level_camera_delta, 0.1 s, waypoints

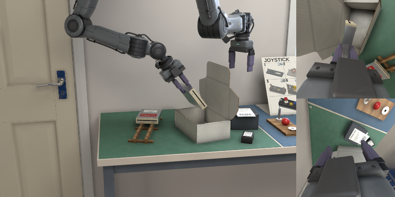R 413 326 1670, 0 100 0, 58 0 -81, 94. L 151 387 1552, 59 80 10, -76 59 -26, 25. Base. Camera 584, -1 27 96, 100 2 0

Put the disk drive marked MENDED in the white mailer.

R500500500 L529500470502498506476 B500500500
